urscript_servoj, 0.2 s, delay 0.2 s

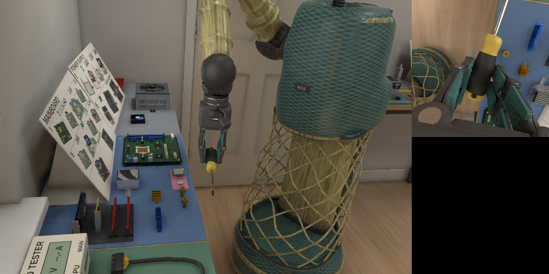R joints 135 6 33 104 -38 -45 7, 699 12 167, -1 0 -100, 70 -72 0, 32. Torso joints 581. Base. Camera 1342 541 638, -68 -58 -45, -68 73 7
servoj([2.3637, 0.0976, 0.5768, 1.8175, -0.6690, -0.7925, 0.1151])
rq_move(181)
set_torso([0.581])
set_base([0.000, 0.000, 0.0000])

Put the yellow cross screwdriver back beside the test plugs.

servoj([2.3643, 0.0991, 0.5766, 1.8187, -0.6694, -0.7904, 0.1148])
rq_move(255)
set_base([0.000, 0.000, 0.1765])
